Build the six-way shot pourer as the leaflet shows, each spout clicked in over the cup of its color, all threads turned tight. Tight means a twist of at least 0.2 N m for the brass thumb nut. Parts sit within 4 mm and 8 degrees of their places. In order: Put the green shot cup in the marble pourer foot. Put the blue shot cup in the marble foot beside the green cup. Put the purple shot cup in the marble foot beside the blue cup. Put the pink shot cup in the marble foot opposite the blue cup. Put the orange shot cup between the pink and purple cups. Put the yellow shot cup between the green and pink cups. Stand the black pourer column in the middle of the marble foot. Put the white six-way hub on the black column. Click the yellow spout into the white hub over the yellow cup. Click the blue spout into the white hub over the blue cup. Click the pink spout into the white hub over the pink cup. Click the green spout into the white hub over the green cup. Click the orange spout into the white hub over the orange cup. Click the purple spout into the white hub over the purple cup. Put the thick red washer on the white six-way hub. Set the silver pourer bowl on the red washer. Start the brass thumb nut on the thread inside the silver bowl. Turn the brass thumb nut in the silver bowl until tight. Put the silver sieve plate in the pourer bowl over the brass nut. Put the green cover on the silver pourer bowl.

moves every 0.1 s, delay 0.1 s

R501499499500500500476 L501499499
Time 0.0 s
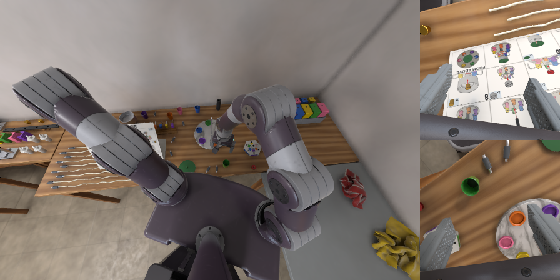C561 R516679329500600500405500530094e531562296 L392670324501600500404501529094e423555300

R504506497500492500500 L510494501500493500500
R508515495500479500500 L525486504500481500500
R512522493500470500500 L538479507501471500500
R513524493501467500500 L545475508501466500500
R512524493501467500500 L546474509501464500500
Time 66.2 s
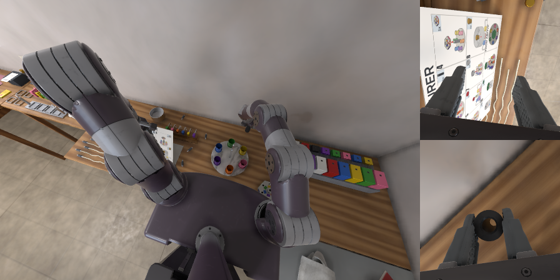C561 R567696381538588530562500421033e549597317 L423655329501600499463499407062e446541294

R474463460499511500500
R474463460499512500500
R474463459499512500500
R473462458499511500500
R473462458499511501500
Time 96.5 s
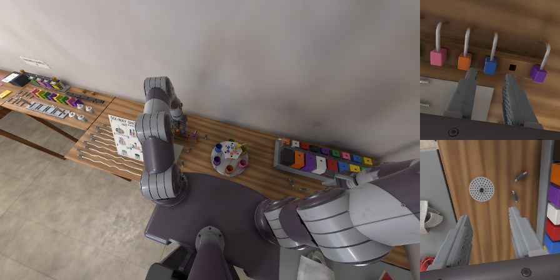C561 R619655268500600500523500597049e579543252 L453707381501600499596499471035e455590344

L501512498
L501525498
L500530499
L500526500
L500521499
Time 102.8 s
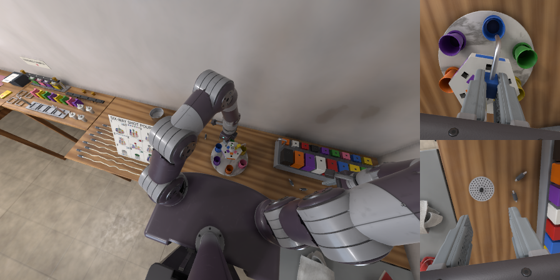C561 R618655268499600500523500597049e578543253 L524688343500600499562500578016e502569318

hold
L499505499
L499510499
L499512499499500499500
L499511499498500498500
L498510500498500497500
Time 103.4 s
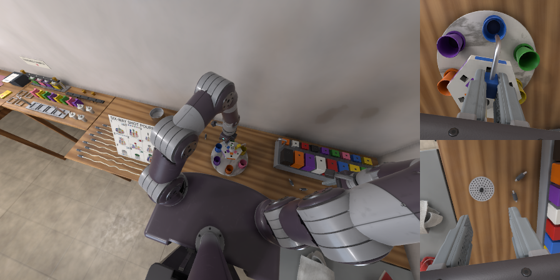C561 R618655268499600500523500597049e578543253 L524691343500600499562501578016e503572320

L498510500498500496500
L498510500498500496500
L499511499
L499512499498500498500
L500513499498500497500
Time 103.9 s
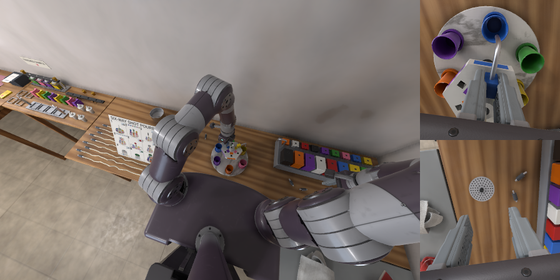C561 R618655268500600500523500597049e579543253 L524696344505600496562500579016e502576323

L499510499498500497500
L499507499
hold
hold
L499508499498501498500
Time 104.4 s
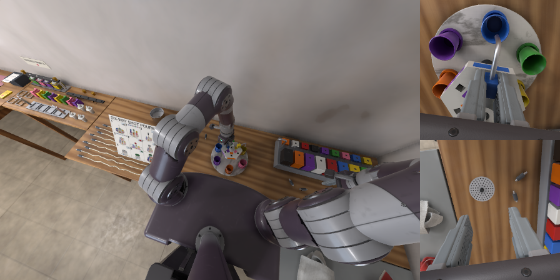C561 R618655268500600500523500597049e579543254 L525698344507600495562500579016e502577324

L500510499
L500511498497500498500
L500512498497500498500
hold
hold
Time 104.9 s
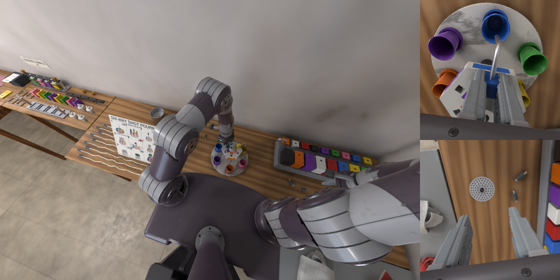C561 R619655268500600500523500597049e579543254 L525699344508599493562500579016e502579325

L499505498
L499501499499501499516
hold
L499501499
hold
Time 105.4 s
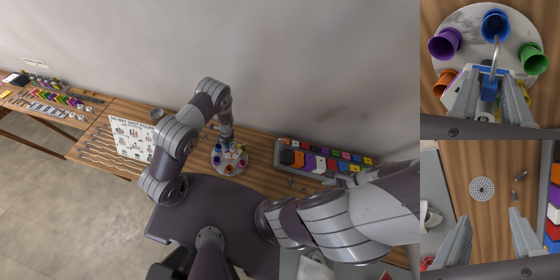C561 R618655268499600500523500597049e578543253 L524699343508599492562501578032e501579325

hold
hold
hold
hold
L499488499
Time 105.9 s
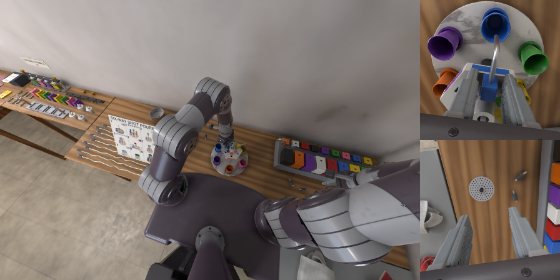C561 R618655268499600500523500597049e578543253 L525699343509599492562501578032e501579325

L497476499500498500500
L492472502501490500500
L485476506501481501500
L479486510501472502500
L475496512500465503503
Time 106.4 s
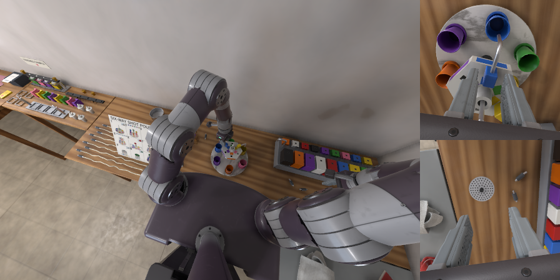C561 R618655268499600500523500597049e578543253 L522690345510599494551500586032e497570322

L474502512500461503500
L473503512500460503500
L473504511500460503500
L473504511500461504500
L473504510499461504500
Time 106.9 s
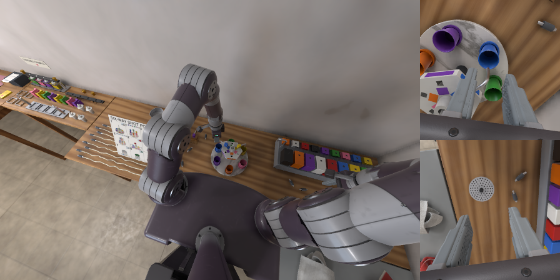C561 R618655268499600500523500597049e578543253 L509690351506600500485501599035e491569325

L473504510499461503500
L473504511499460502500
L473504511499460502500
L473504510499460502500
L474504510499460501500
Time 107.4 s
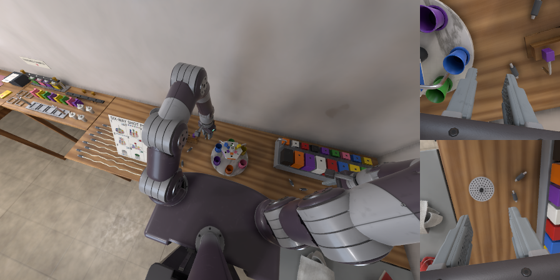C561 R618655268499600500523500597049e578543253 L495692357501600500423501564035e484571331

L474504510500460500500
L474504511500460500500
L474504511500461500500
L474504511500460500500
L474504511501460501500
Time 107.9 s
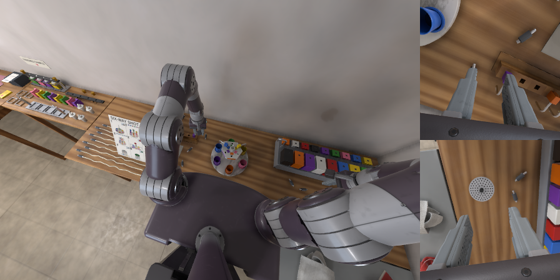C561 R618655268499600500523500597049e579543253 L482695364500600499400500497035e475574335

L474504510501461501500
L474503510500461500500
L474503510500461500500
L474504511501460500500
L474504511501460501500
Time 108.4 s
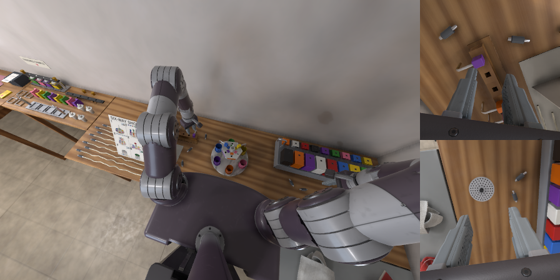C561 R618655268499600500523500597049e579543253 L469697370500600499427499432035e466577338

L474504511500460500500
L474503511500460500500
L475504510500461500500
L475504510501461501500
L474504510501461501500
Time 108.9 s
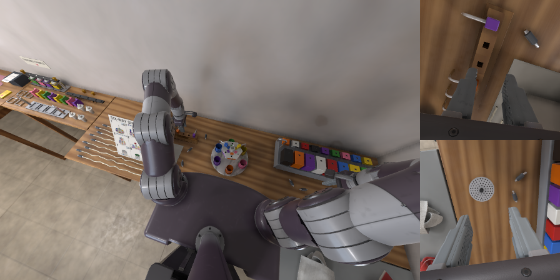C561 R619655268500600500523500597049e579543253 L456700376501600499491499400035e457582341

L475504510500461500500
L475504511500460500500
L475505511500460501500
L475506510501461501500
L476506510501461501500
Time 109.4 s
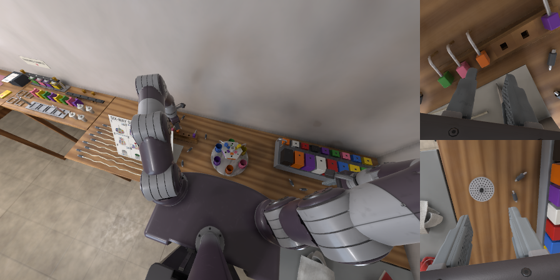C561 R619655268500600500523500597049e579543253 L443702382501600498560498420035e449588343

L476508509501460500500
L479510508501463500500
L487507505500476500500
hold
hold
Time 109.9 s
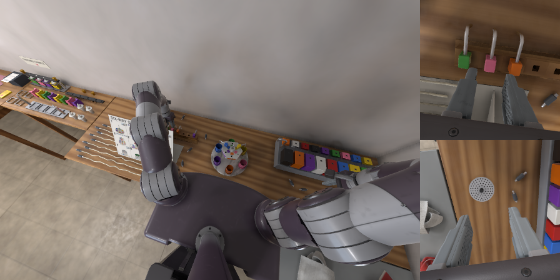C561 R619655268500600500523500597049e579543252 L433707387501600499596499470035e443596344

hold
hold
hold
L501499499
hold
hold
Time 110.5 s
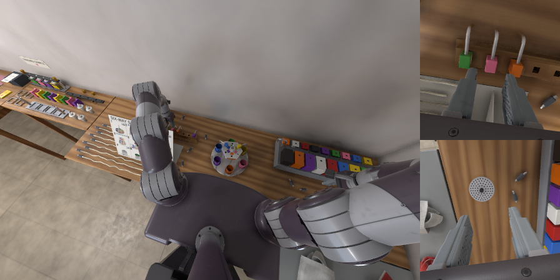C561 R619655268500600500523500597049e579543253 L433707387501600499596499471035e443596344

hold
L501512500
L501525500
L501530500
L500526500501500501500
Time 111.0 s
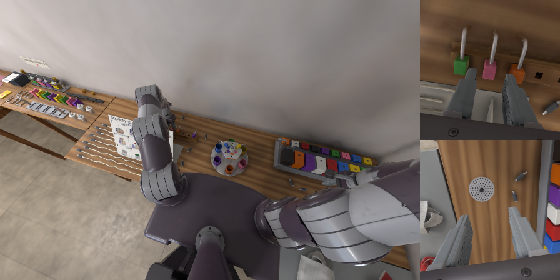C561 R619655268500600500523500597049e579543253 L433714388501600499596499471035e443600345

L500520500
L500514499
L500508498
L500502499
hold
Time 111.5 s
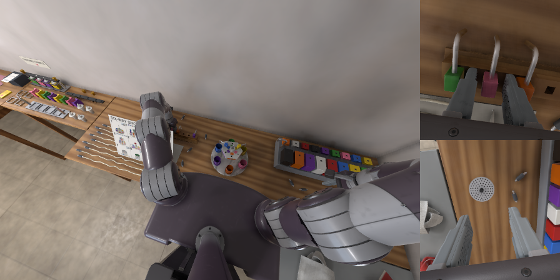C561 R619655268500600500523500597049e579543252 L433722387500600499596500471035e443609346

L500499500500500500465
L500499499
hold
hold
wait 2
L500488499
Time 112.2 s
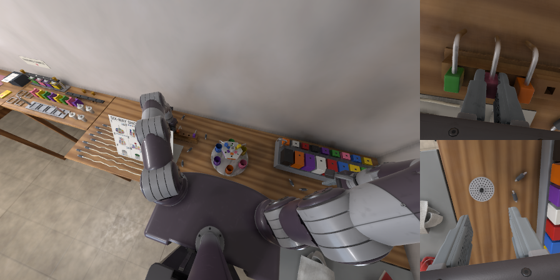C561 R619655268500600500523500597049e579543252 L433722388500600499596500471016e443610346

L501475498
L507465493500504500500
L515461487500509500500
L526464478499515500500
L536470471499519499500
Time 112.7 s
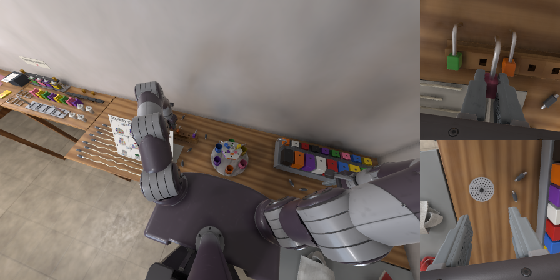C561 R619655268500600500523500597049e579543252 L437708384500600500593501463016e445596344

L541475467499522499500
L542477466499523500500
L542478466499523500500
L542478466499523499500
L542478466499523499500
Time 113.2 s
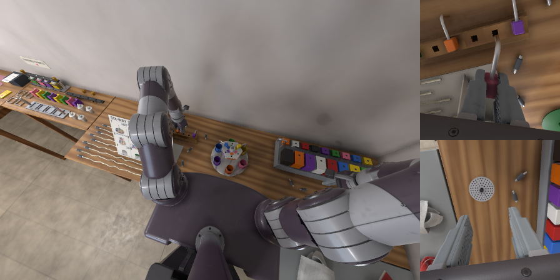C561 R619655268500600500523500597049e579543253 L458695368499600500572501430016e457576337

L541478466499522499500
L541478466499522499500
L541478466499523499500
L542478465499523500500
L541478465499522500500
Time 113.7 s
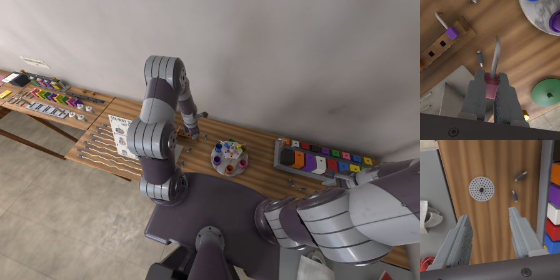C561 R619655268500600500523500597049e579543253 L478684350499600500538501408016e471562326

L542478466499523499500
L543480467499523499500
L547485471499523499500
L550491477499522499500
L553499484499522499500
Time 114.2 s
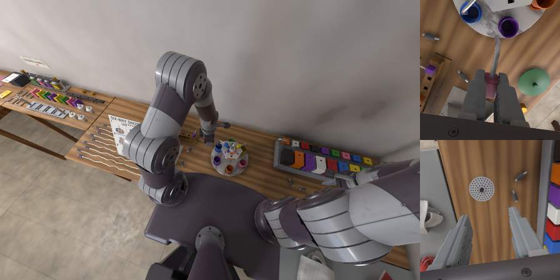C561 R618655268500600500523500597049e579543253 L501674335499600501499501400016e485553311

L555505488499523499500
L556509493499523499500
L555511495499523499500
L553514496499522499500
L549517497500521499500
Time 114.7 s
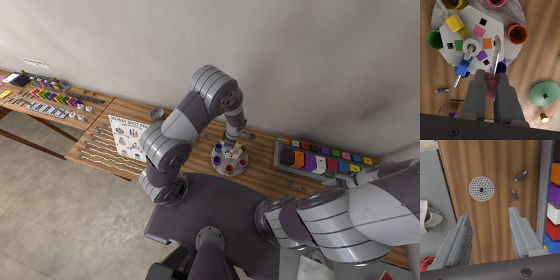C561 R618655268500600500523500597049e578543253 L529678329498600500459499409016e501559307

L537522498500518499500
L523524499500515499500
L510516499
L503506499500503499500
L500500499500501499500
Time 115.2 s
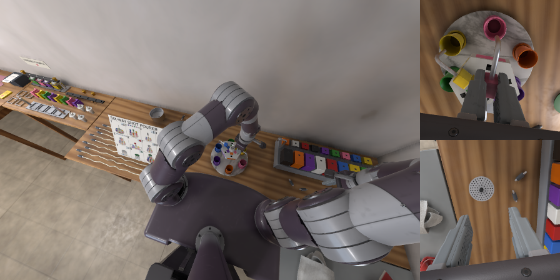C561 R618655268499600500523500597049e578543253 L543687329499600500438499421016e513570308

hold
hold
hold
hold
L497500500
